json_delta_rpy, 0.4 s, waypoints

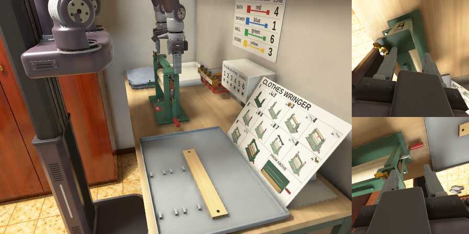R 411 0 288, 0 0 -100, -11 -99 0, 54. L 410 325 291, 0 0 -100, 88 -48 0, 54. Base. Camera 196 -991 592, 18 86 -47, 98 -22 -3

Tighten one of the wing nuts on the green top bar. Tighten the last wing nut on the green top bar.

{"right": {"position": {"x": -21.8, "y": 21.5, "z": -0.7}, "rotation": {"roll": -0.1, "pitch": -0.1, "yaw": 8.8}}, "left": {"position": {"x": -29.2, "y": -11.2, "z": -0.3}, "rotation": {"roll": -0.3, "pitch": 0.0, "yaw": 8.9}}, "base": {"forward": -0.1, "left": 0.0, "turn_left": 0.0}}
